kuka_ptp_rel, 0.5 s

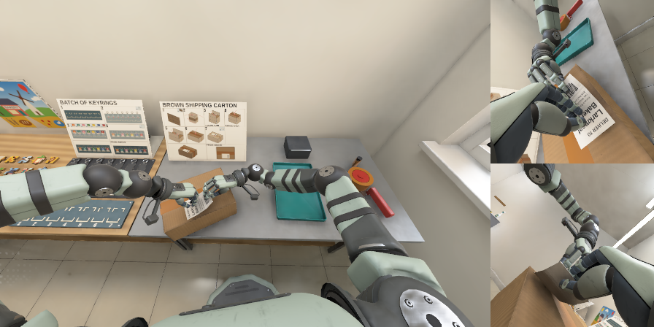R joints 77 19 56 70 -46 -53 -85, 436 83 144, -26 80 -55, -17 52 84, 0, tips 13 34 104, 17 43 106, 4 43 105, -11 43 102. L joints 127 50 42 124 28 -8 -85, 415 145 144, -3 4 -100, -39 92 5, 3, tips 13 -32 105, 17 -48 106, 3 -48 105, -11 -48 102. Torso joints 725. Base. Head -8 50. Camera 131 -10 674, 64 -9 -76, -14 -99 0

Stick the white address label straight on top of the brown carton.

R: PTP_REL {A1 -0.90, A2 -0.29, A3 0.18, A4 -1.08, A5 -0.23, A6 -0.60, A7 -0.10}
L: PTP_REL {A1 -5.72, A2 -1.08, A3 0.23, A4 -1.42, A5 -2.25, A6 3.51, A7 -2.37}
L: GRIP(3.5)
